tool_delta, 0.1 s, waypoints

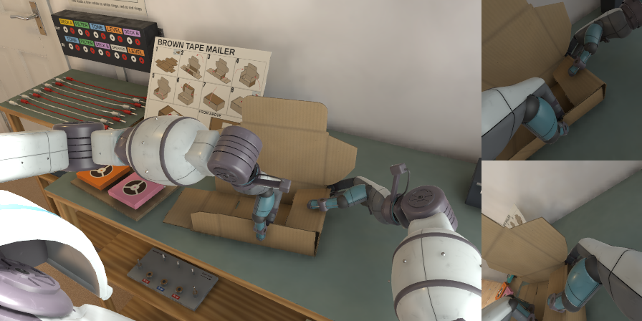R 143 646 711, -94 30 16, 26 33 91, 45, tips 27 14 153, 22 105 154, 9 54 91. L 12 664 642, -8 98 -20, -42 -21 -88, 0, tips 21 -40 152, 26 -58 151, 6 -57 150. Base. Camera 710, -4 59 81, 100 6 0

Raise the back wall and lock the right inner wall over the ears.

R485502503503495496499t494500500i500498500m500500500 L501497510500499500500t503471490i502512495m500500500 B500500500
